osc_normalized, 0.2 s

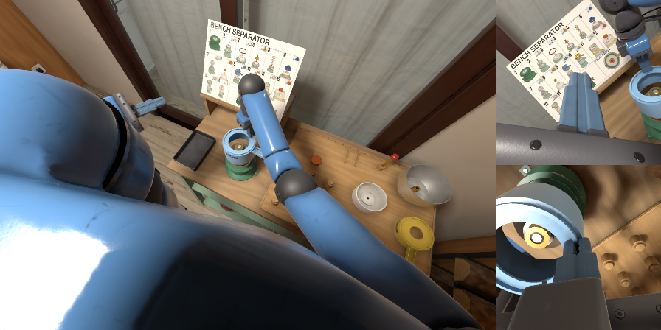R 501 221 243, 0 -2 -100, 87 -50 1, 4. L 323 410 483, 92 -33 -21, -38 -63 -67, 0. Base. Camera 86 28 882, 40 20 -90, 45 -89 0

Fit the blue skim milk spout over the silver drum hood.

[0.001, 0.000, -0.198, 0.000, 0.000, 0.000, 1.00, 0.000, 0.000, 0.000, 0.000, 0.000, 0.000, 1.00, 0.000, 0.000, 0.000]
